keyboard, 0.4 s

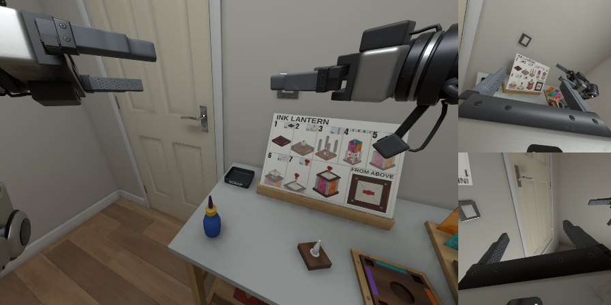R 123 6 286, -58 7 81, -81 11 -58, 110. L -139 -3 267, 79 7 61, 59 -36 -72, 110. Base. Camera 456, 0 46 89, 100 0 0

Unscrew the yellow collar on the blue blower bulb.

B 11 0 -0.4
